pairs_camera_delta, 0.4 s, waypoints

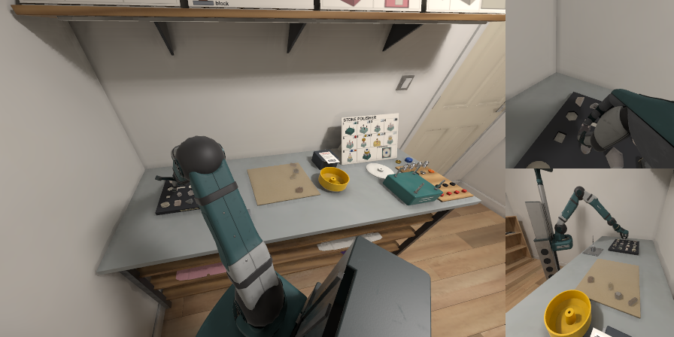R -394 97 857, -46 72 52, -10 -63 77, 6, tips 15 32 124, 15 60 125, 7 45 63. Base. Head -51 39. Camera 1443, 0 -78 -63

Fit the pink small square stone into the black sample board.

position x=-42 y=+25 z=-1 rotation rx=+0.0 ry=-3.0 rz=-2.8 grip=-6 thumb thumb_x=+0 thumb_y=+7 thumb_z=-2 index index_x=+1 index_y=-7 index_z=-2 middle middle_x=+0 middle_y=+0 middle_z=+0 | base forward=+0 left=+0 turn_left=+0.0 | head pan=+0.1 tilt=+0.0
